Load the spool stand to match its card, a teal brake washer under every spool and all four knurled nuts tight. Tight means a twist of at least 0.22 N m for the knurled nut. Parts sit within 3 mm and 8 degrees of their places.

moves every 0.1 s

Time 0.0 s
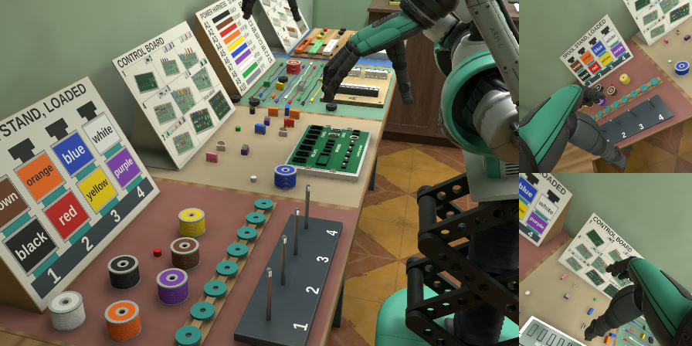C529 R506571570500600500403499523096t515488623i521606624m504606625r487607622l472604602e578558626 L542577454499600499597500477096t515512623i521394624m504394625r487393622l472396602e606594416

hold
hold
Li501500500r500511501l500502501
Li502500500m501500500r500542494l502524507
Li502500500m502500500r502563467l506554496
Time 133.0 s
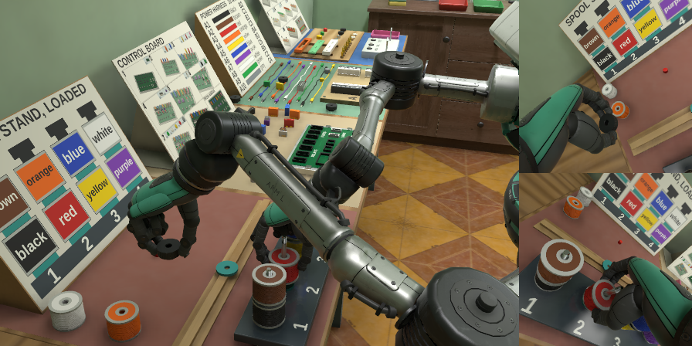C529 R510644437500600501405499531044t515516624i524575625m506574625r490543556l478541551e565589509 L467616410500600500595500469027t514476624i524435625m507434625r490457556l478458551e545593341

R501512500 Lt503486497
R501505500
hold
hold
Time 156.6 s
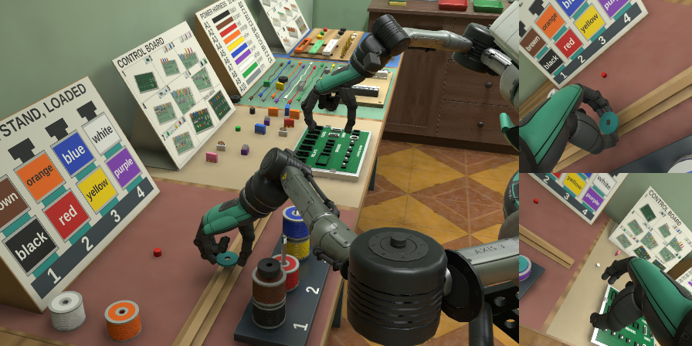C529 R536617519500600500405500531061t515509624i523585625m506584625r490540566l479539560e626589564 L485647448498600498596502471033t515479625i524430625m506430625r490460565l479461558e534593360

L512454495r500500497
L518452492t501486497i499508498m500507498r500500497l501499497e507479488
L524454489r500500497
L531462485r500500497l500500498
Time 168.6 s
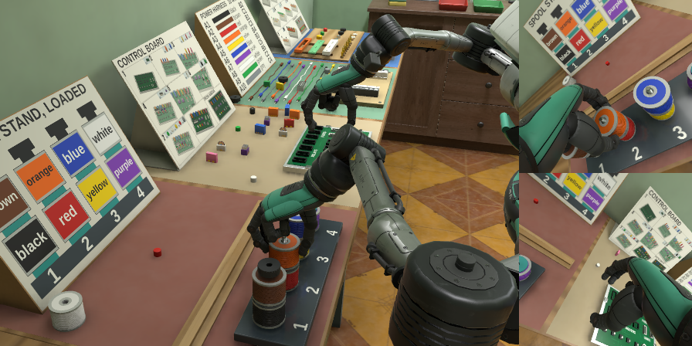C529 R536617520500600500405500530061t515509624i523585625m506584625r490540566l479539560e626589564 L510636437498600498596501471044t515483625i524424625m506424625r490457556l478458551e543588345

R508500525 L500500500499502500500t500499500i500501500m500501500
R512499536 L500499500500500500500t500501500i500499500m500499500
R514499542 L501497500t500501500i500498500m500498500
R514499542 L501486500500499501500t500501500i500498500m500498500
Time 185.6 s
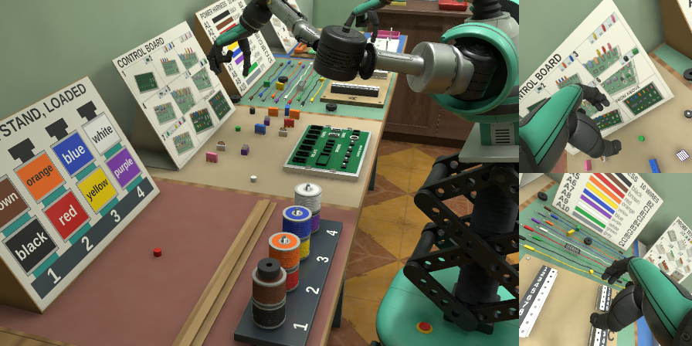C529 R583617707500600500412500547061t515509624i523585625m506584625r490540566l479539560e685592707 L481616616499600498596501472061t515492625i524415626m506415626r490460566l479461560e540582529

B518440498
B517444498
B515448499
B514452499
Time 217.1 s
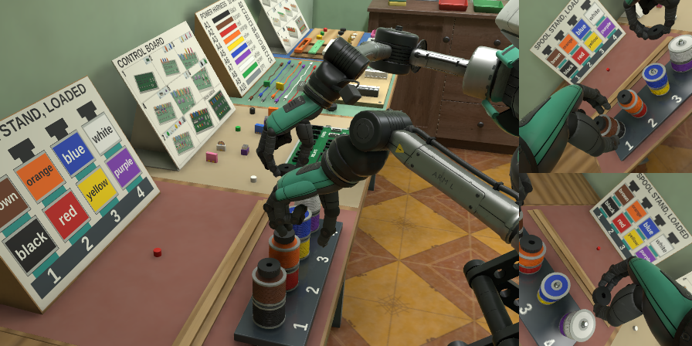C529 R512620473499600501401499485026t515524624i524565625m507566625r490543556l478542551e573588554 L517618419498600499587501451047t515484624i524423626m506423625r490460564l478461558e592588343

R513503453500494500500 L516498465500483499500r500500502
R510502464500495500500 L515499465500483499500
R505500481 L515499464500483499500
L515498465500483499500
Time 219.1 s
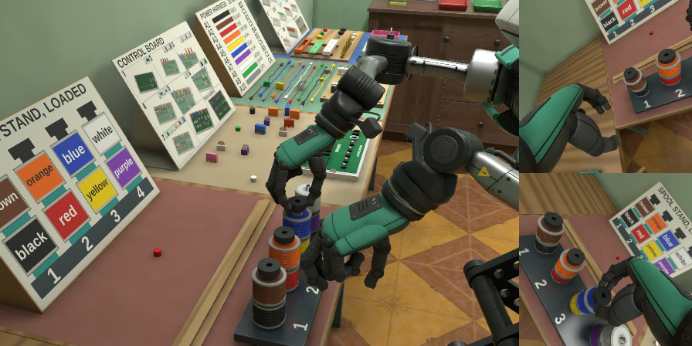C529 R516627458499600501402499480026t515524624i524565625m507566625r490543556l478542551e568590544 L528617393500600500600500493046t515484624i524423626m506423625r490460565l479461559e613591335

R501501500500540500500
R501499499500550500500t500512498m499492497
R501499499500549501500e493479458
R501499500501531501500
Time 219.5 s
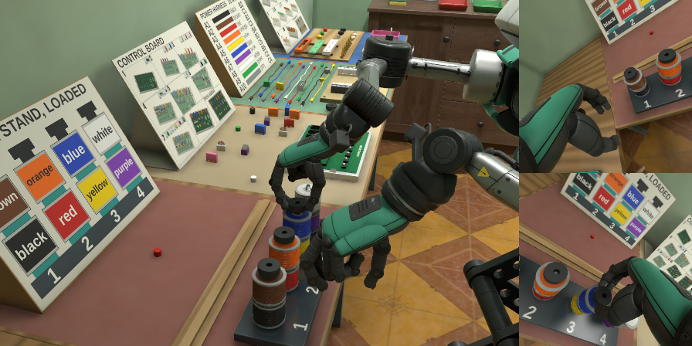C529 R516628458499600500410499543026t513525624i524566625m506567625r490543556l478542551e564585529 L528617393500600500600500493046t515484624i524423626m506423625r490460565l479461559e613591335

R501499500501512500500
hold
Rt503512497
R500499500t502509498i499496499m500493497
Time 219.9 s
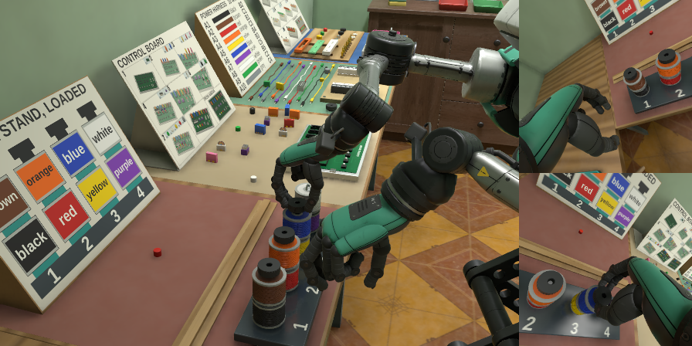C529 R516627458499600501415499552026t514525624i524566625m506567625r490543556l478542551e564583526 L528617393500600500600500493046t515484624i524423626m506423625r490460565l479461559e613591335

R492500498t500503499i500499499m500498499
R482501498t499500500i500501500m500501500
R475501502t501501500m500503501
R472501509t502504500i500504501m500504501
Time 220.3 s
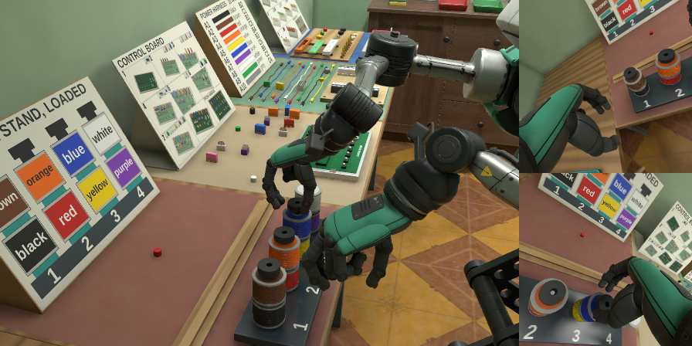C529 R511627457500600501414499552037t513514625i524566625m506567625r490543556l478542551e564583524 L529617392500600500600500493046t515484624i524423626m506423625r490460565l479461559e613591335

R475501518t500507499i500503500m500504500
R482501525t497505499i500507500m500506500r500499501l500499501
R494500525t495496499i500511500m500510500r500499502l500500503
R505499520t498488499i500515500m500514500r500498506l500499504
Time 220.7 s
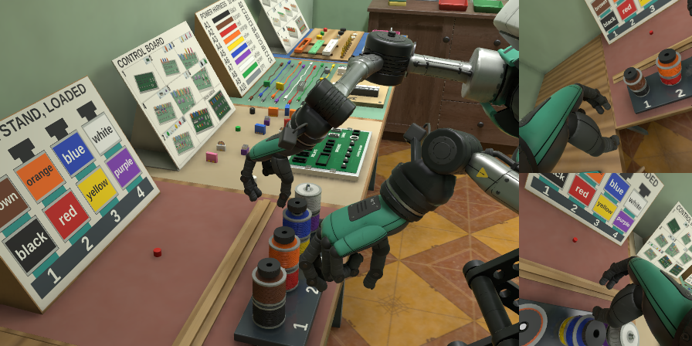C529 R503628465500600501415499552041t514518624i524574625m506575625r490542557l478541552e564584528 L528617393500600500600500493046t515484624i524423626m506423625r490460565l479461559e613591335

R513498511t500489500i500512500m500512500r500499504l501497504
R517499503t501494500m500507500r501497504l501498505
R518500494t502495500r500498503
R516501487t502493500r500499503
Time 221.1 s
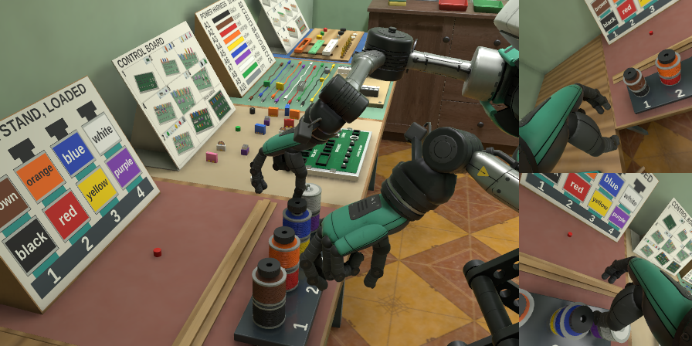C529 R509628468499600501415499552058t512513624i524586625m506586625r490539563l478539558e565583533 L528617393500600500600500493046t515484624i524423626m506423625r490460565l479461559e613591335

R510500481t504492500l501500502
R502500479t505493500
R493500482t507495501r500501501
R485500488t507499501r500501501
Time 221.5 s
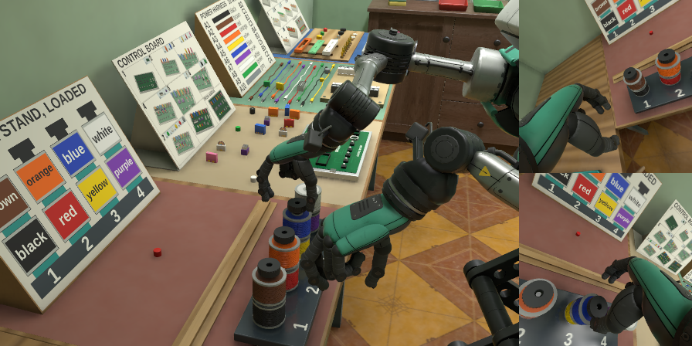C529 R511628460499600501414499552069t514502624i524586625m506586625r490539565l479539560e564583527 L528617393500600500600500493046t515484624i524423626m506423625r490460565l479461559e613591335

R481500497t505503501r500501501
R481500505t503505500
R485500512t500507500
R491500518t498508500
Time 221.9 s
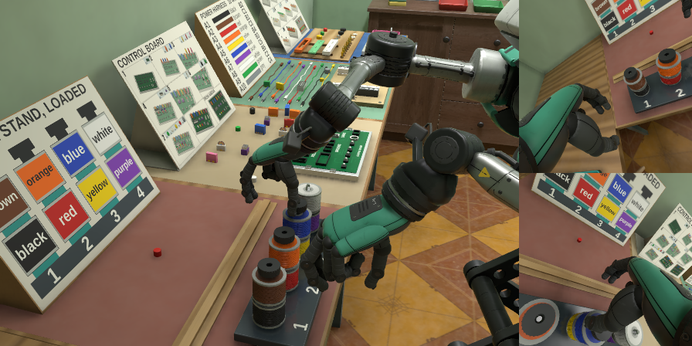C529 R504628461499600501415499552069t521502624i524586625m506586625r490540566l479539560e564583525 L528617392500600500600500493046t515484624i524423626m506423625r490460565l479461559e613591335

R499500520t495508500
R507500518t493506500
R515500512t491501500
R521500504t491498500
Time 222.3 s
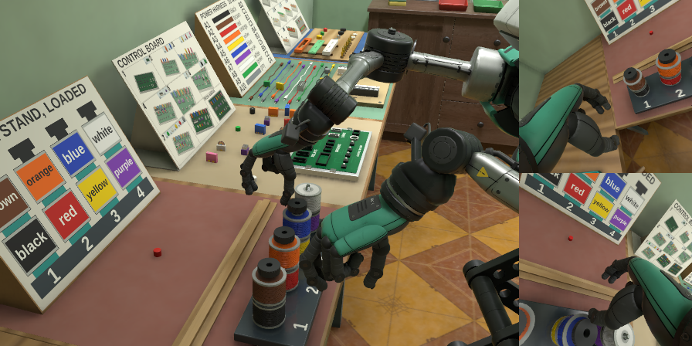C529 R505628468499600501415499553057t519514624i524586625m506586625r490540566l479539560e565583532 L528617393500600500600500493046t515484624i524423626m506423625r490460565l479461559e613591335

R521500494t492494500
R518500487t496492500
R511500482t500490500
R503500480t503491500
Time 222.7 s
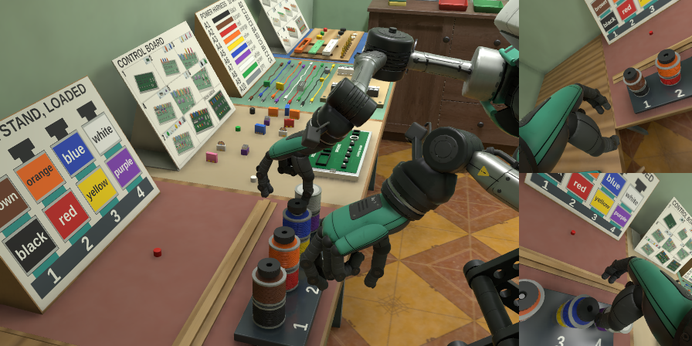C529 R512628465499600501415499552061t507510624i524586625m506586625r490540566l479539560e565583531 L528617393500600500600500493046t515484624i524423626m506423625r490460565l479461559e613591335

R494500482t506493500
R487500487t509497501
R482500496500501500500t509502501
R480500505t508505501
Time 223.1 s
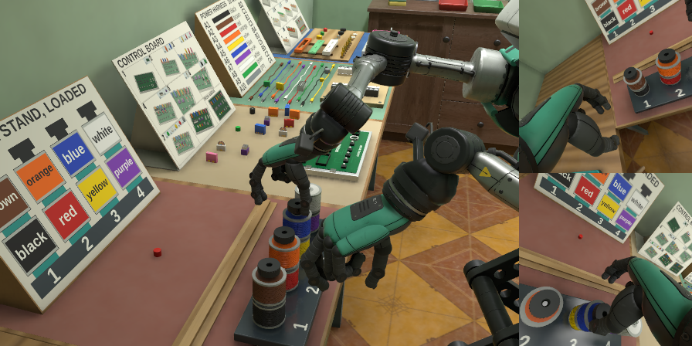C529 R508628459500600501415499552073t514498624i524586625m506586625r490540566l479539560e564583524 L528617392500600500600500493046t515484624i524423626m506423625r490460565l479461559e613591335

R483500513t505509501
R489500518t501510501
R499500520t497511501
R508500518t494508500
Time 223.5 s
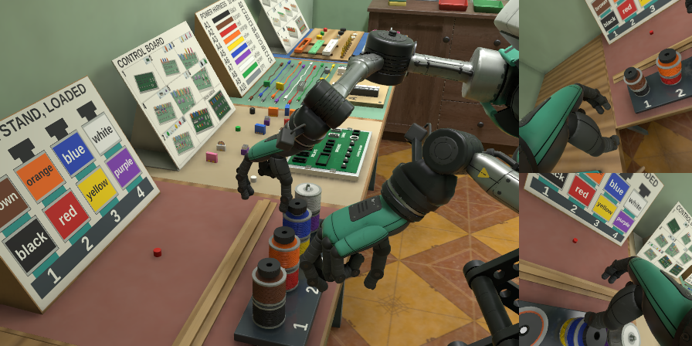C529 R503628465499600501415499553063t524508625i524586625m506586625r490540566l479539560e564583528 L528617392500600500600500493046t515484624i524423626m506423625r490460565l479461559e613591335

R516500512t493503500
R520500504t491499499
R520500495t493494499
R518500487t495491500
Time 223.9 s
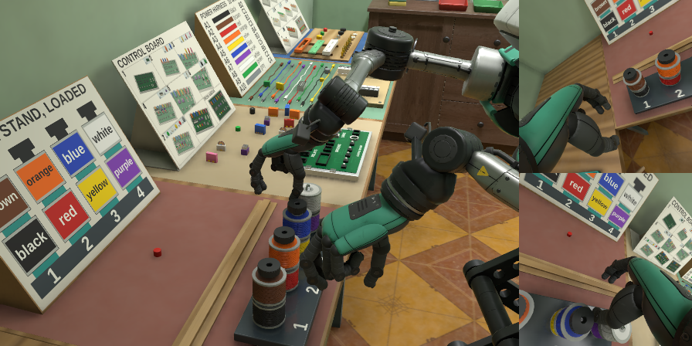C529 R509628468499600501415499553054t513517624i524586625m506586625r490540566l479539560e565583533 L528617393500600500600500493046t515484624i524423626m506423625r490460565l479461559e613591335

R511500481t499489500
R503500479t502489500
R494500482t506492500
R487500487t509497501
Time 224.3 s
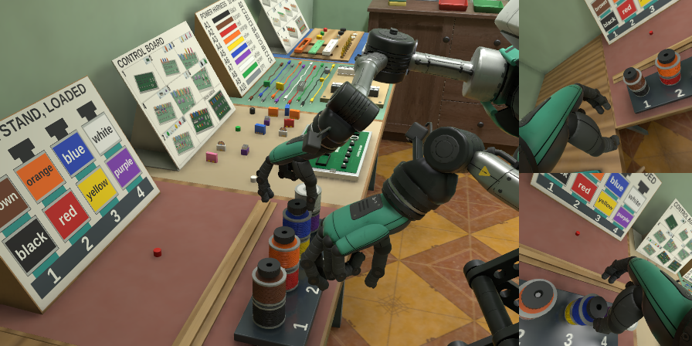C529 R511628461499600501415499552068t508503623i524586625m506586625r490540566l479539560e564583527 L528617393500600500600500493046t515484624i524423626m506423625r490460565l479461559e613591335

R482501496t509501501
R480501505t508504501
R483500513t504507501
R489500519t500509500
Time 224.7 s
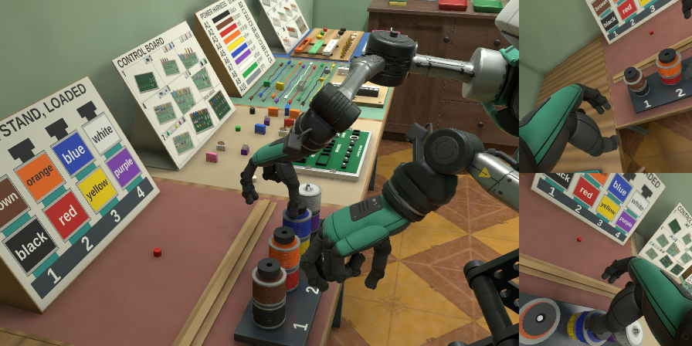C529 R504628461500600501415499552072t521499624i524586625m506586625r490540566l479539560e564583524 L528617392500600500600500493046t515484624i524423626m506423625r490460565l479461559e613591335

R499500520t497511500
R508500518t494509500
R515501513t490505500
R520501505t490500500
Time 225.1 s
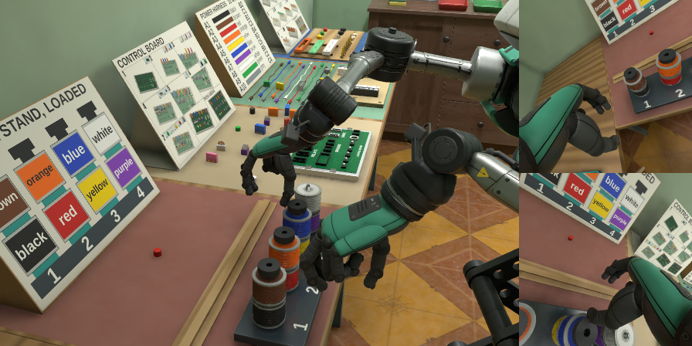C529 R505628468499600501415499553056t521515624i524586625m506586625r490540566l479539560e565583531 L528617393500600500600500493046t515484624i524423626m506423625r490460565l479461559e613591335

R521501495t490495500
R519501487t493491500
R511501481t498489500
R504500480t502489500
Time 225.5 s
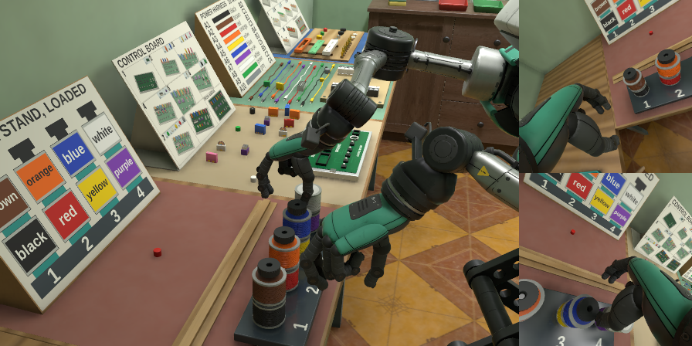C529 R512629465499600501415499553059t507512623i524586625m506586625r490540566l479539560e565583531 L528617393500600500600500493046t515484624i524423626m506423625r490460565l479461559e613591335

R501500486t506492501
Rt509496501
Rt507500501
Rt503503500
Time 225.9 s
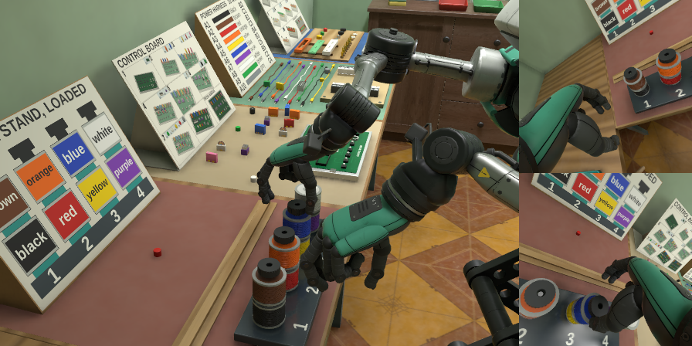C529 R512629461499600501415499552068t514503624i524586625m506586625r490540566l479539560e564582527 L528617393500600500600500493046t515484624i524423626m506423625r490460565l479461559e613591335

R500500500t501504500
R494500496t500504500
R486500494t500504500
R481500498t502506501
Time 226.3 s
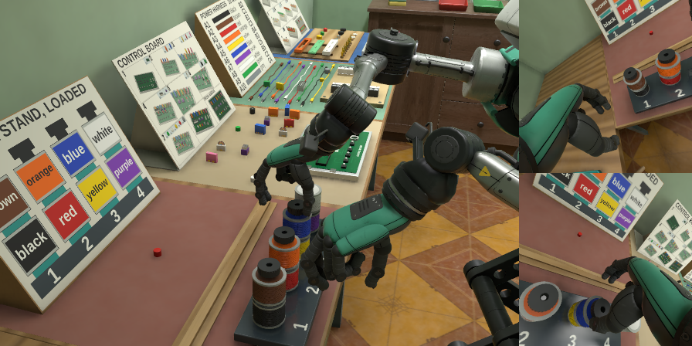C529 R510629459499600501415499552069t513502624i524586625m506586625r490540566l479539560e564583525 L528617393500600500600500493046t515484624i524423626m506423625r490460565l479461559e613591335

R480500505t502509501
R483500514t501511501
R489500520t498512500
R498500522t495509500
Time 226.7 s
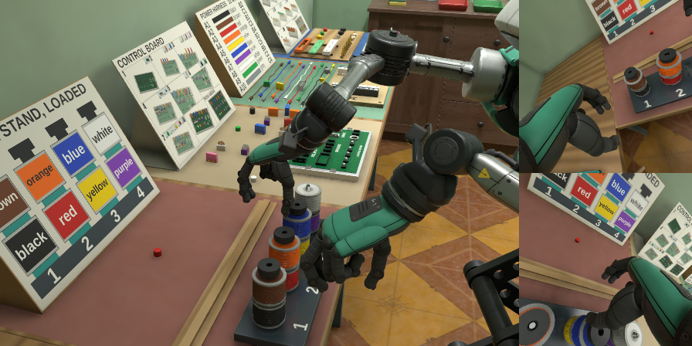C529 R503629463499600501415499553061t521510625i524586625m506586625r490540566l479539560e564583526 L528617392500600500600500493046t515484624i524423626m506423625r490460565l479461559e613591335

R508500518t493504499
R515499511t496498500
R519499503t499495500
R519500495t500494500
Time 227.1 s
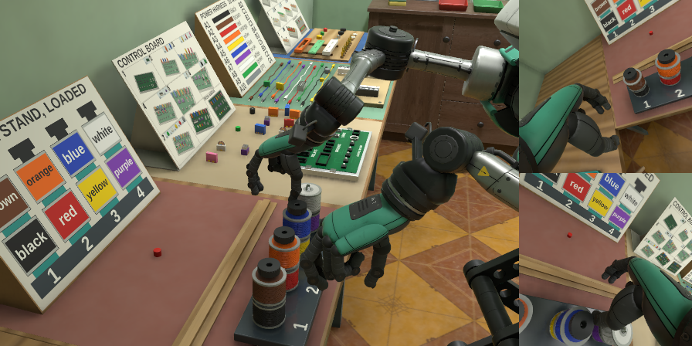C529 R508629468499600501415498553058t513513624i524586625m506586625r490540566l479539560e565583533 L528617393500600500600500493046t515484624i524423626m506423625r490460565l479461559e613591335

R517500488t502493500
R511500481t503492500
R503500478t504492500
R493500480t506494500
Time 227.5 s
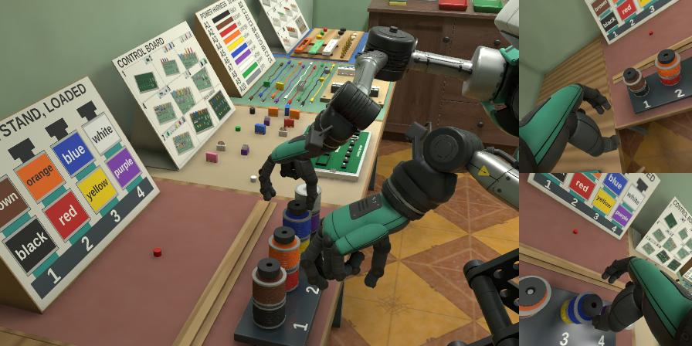C529 R513629462499600501415499552066t511505624i524586625m506586625r490540566l479539560e565582529 L528617393500600500600500493046t515484624i524423626m506423625r490460565l479461559e613591335

R484500486t507498500
R480501496t504501500
R480500505t502503500
R485499514t499504501
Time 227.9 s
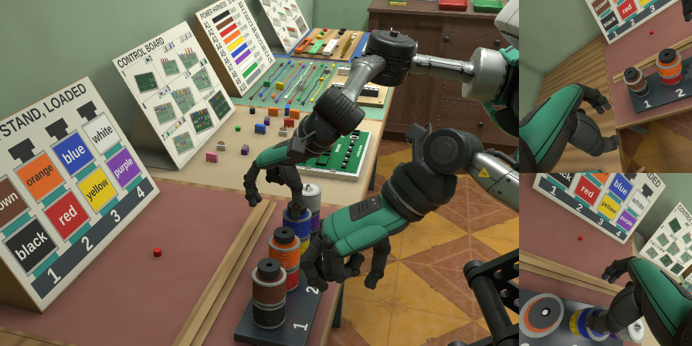C529 R505629459500600501415499552069t519502624i524586625m506586625r490540566l479539560e564583523 L528617393500600500600500493046t515484624i524423626m506423625r490460565l479461559e613591335

R491499519t497505501
R499500521t494506501
R508500520t492508500
R516500516t487506500
